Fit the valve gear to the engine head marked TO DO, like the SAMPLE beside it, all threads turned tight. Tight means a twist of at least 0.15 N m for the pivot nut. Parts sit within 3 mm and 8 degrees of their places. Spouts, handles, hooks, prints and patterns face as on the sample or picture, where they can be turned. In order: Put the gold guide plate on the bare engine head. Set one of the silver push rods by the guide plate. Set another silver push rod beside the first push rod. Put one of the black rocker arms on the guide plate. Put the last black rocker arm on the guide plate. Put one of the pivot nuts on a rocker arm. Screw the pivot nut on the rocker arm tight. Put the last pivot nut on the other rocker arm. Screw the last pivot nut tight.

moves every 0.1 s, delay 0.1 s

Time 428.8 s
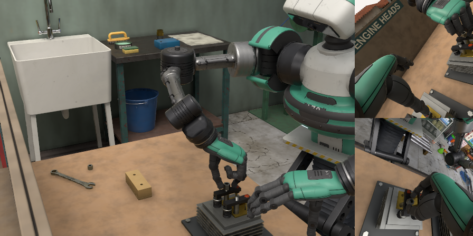C522 R524636467502600500595498530007t515530625i515561626m507544574r490540566l479539560e496584538 L543624414466594505591535478096t515512623i521394624m504394625r487393622l472396602e641639428

R500500501500478502500t500499500i501494500
R500500501500499502500i501494500e501496498
R499500500500520501500t500502499i500497499e494496514
R499500499500540501500t501507498i501494497m500500499r500500499l500500499
R498501499500553500500t501512497i502489496m500500497r500500497l500500497e486499544
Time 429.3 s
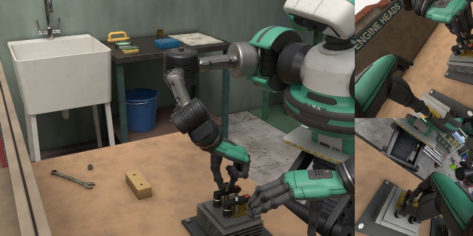C522 R524636467500600500598500522005t515530624i516557626m507544574r490540566l479539559e496583540 L543624414466594505591535478096t515512623i521394624m504394625r487393622l472396602e641639428

R498500500500558500500t501514496i502487495l501500497
R498499500500559500500m500500497r500500497e491490551
R499500500499559500500t502511497i502485494m500500497r500500497l501501498
R499499500499556500500i503487495m500500497l501500498
R499499500499551500500i502487495m500500497r500500497l500500498e502475531
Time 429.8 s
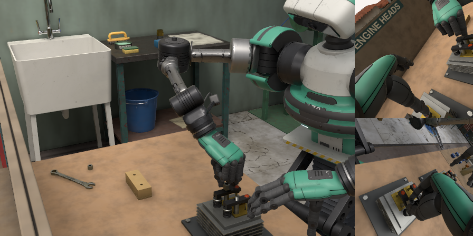C522 R524636467500600501572501430003t514532624i516557626m507544569r490540561l479540555e492579563 L543624414466594505591535478096t515512623i521394624m504394625r487393622l472396602e641638428

R499499501499546500500m500500497l500500498
R499499501499543500500m500500497r500501497l500500498
R500500501499541500500
R500500501500541500500m500500497l500501498e502491500 Le500501500
R500500501500543500500r499501498
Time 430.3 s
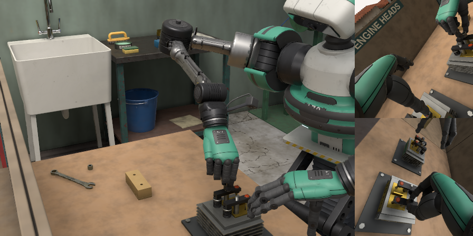C522 R523636467500600501505501400003t515533624i516557626m507544565r490541558l479540552e494568569 L543624414466594505591535478096t515512623i521394624m504394625r487393622l472396602e641638428

R500499501500546500500
R500499501499550501500
R501500501500554501500m500501499r500502499l500501499e504491458
R501500501500557501500
R501499501500558501500e512493444
